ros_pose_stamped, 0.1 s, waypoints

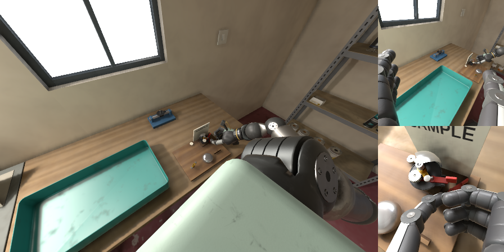R 342 -445 44, 66 30 -69, 36 -93 -7, 0, tips 0 0 145, 23 11 108, 0 11 108, -23 11 108. L 396 288 419, 47 -87 -16, -87 -48 5, 126, tips 0 76 145, 23 -74 147, 0 -74 147, -23 -74 147. Base. Head -42 47. Camera 110 -53 630, 51 -45 -73, -67 -74 0
right_pose: {position: {x: 0.3418, y: -0.4446, z: 0.0438}, orientation: {x: -0.905, y: -0.153, z: -0.383, w: 0.102}}
right_gripper: {position: 0.0000}
right_thumb: {thumb_x: 0.0000, thumb_y: -0.0002, thumb_z: 0.1450}
right_index: {index_x: 0.0230, index_y: 0.0110, index_z: 0.1082}
right_middle: {middle_x: 0.0000, middle_y: 0.0115, middle_z: 0.1085}
right_ring: {ring_x: -0.0230, ring_y: 0.0110, ring_z: 0.1082}
left_pose: {position: {x: 0.3958, y: 0.2875, z: 0.4185}, orientation: {x: 0.666, y: -0.372, z: 0.546, w: 0.345}}
left_gripper: {position: 0.1261}
left_thumb: {thumb_x: 0.0000, thumb_y: 0.0758, thumb_z: 0.1449}
left_index: {index_x: 0.0230, index_y: -0.0741, index_z: 0.1465}
left_middle: {middle_x: 0.0000, middle_y: -0.0741, middle_z: 0.1465}
left_ring: {ring_x: -0.0230, ring_y: -0.0741, ring_z: 0.1465}
base: {forward: 0.0000, left: 0.0000, turn_left: 0.000}
head: {pan: -0.731, tilt: 0.822}

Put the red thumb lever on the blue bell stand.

right_pose: {position: {x: 0.3502, y: -0.4458, z: 0.0365}, orientation: {x: -0.905, y: -0.153, z: -0.383, w: 0.100}}
right_thumb: {thumb_x: 0.0000, thumb_y: -0.0001, thumb_z: 0.1451}
right_index: {index_x: 0.0230, index_y: 0.0111, index_z: 0.1081}
right_middle: {middle_x: 0.0000, middle_y: 0.0117, middle_z: 0.1087}
right_ring: {ring_x: -0.0230, ring_y: 0.0111, ring_z: 0.1081}
left_pose: {position: {x: 0.3961, y: 0.2871, z: 0.4185}, orientation: {x: 0.666, y: -0.373, z: 0.547, w: 0.345}}
base: {forward: 0.0000, left: -0.0003, turn_left: 0.000}
head: {pan: -0.730, tilt: 0.823}
